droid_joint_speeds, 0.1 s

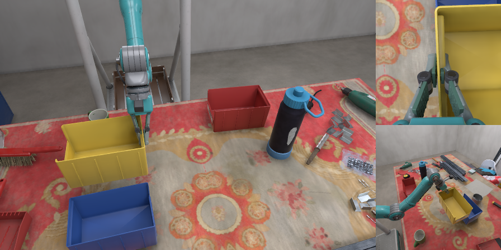R joints 2 48 86 -1 -105 -3, 1086 -30 248, 48 -4 -88, -1 -100 4, 3. Camera 1668 -20 853, -71 15 -69, 21 98 0

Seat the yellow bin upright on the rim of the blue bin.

[0.05, 0.51, -1.03, 0.13, 0.49, -0.18, 1.00]
